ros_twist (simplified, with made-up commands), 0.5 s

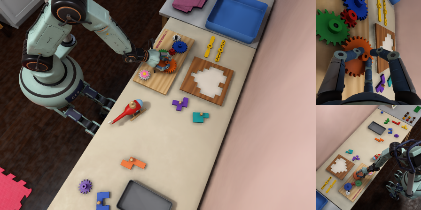R 443 367 77, 59 57 -58, 81 -43 40, 19, tips 0 -20 147, 11 6 143, -16 10 147. Base. Camera 683 -237 982, -17 35 -92, 88 47 2

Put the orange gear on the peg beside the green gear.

twist: {linear: {x: -0.001, y: 0.001, z: -0.025}, angular: {x: 0.00, y: 0.00, z: 0.00}}
gripper: {position: 0.004}
thumb: {thumb_x: 0.000, thumb_y: 0.000, thumb_z: 0.000}
index: {index_x: 0.000, index_y: 0.000, index_z: 0.000}
middle: {middle_x: 0.000, middle_y: 0.000, middle_z: 0.000}
cmd_vel: {linear: {x: 0.000, y: 0.000}, angular: {z: 0.000}}
